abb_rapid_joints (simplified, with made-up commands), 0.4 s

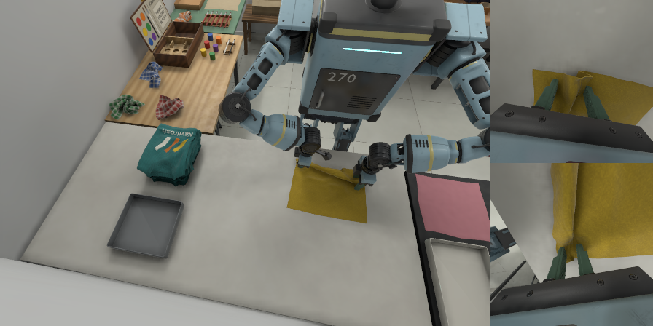R joints 81 31 -117 119 -116 68 6, 251 -125 815, -11 -1 -99, 99 -1 -11, 20. L joints 84 29 -118 114 61 -65 5, 304 115 814, 0 -1 -100, 100 1 0, 49. Torso joints 513. Base. Camera 837 -239 1741, -50 -13 -86, -19 98 -3
T_ROB_R: MoveAbsJ [81.4,31.3,-117.2,119.3,-116.2,67.8,6.1], v10, fine, tool0;
T_ROB_R: g_MoveTo 20.3;
T_ROB_L: MoveAbsJ [83.8,29.3,-117.5,114.0,61.4,-64.5,4.8], v10, fine, tool0;
T_ROB_L: g_MoveTo 48.9;
Set_torso [512.7];
Set_base [0.0,0.0,0.0];

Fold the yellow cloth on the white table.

T_ROB_R: MoveAbsJ [81.2,31.5,-117.5,119.6,-118.0,67.6,6.8], v10, fine, tool0;
T_ROB_R: g_MoveTo 33.3;
T_ROB_L: MoveAbsJ [83.7,28.8,-117.5,113.0,62.2,-64.6,4.1], v10, fine, tool0;
T_ROB_L: g_MoveTo 61.9;
Set_base [-0.1,0.2,0.0];
